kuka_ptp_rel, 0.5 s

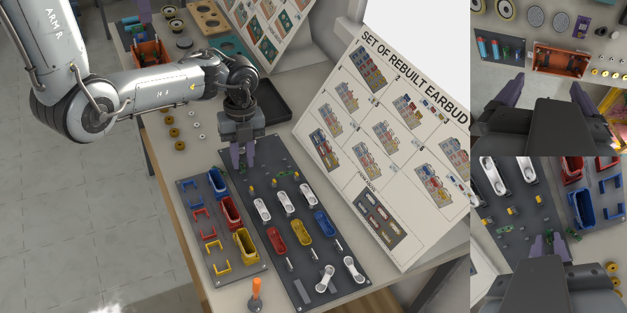R joints -3 6 -32 78 36 -79 97, 339 -183 791, -4 -22 -97, -98 17 0, 22. L joints -33 -1 2 126 11 -93 -13, 240 270 945, 0 0 -100, 0 -100 0, 94. Torso joints 626. Base. Camera 87 -785 1552, 24 61 -75, 93 -36 0

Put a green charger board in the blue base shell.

R: PTP_REL {A1 0.08, A2 -0.21, A3 0.67, A4 -1.62, A5 -3.20, A6 1.36, A7 2.64}
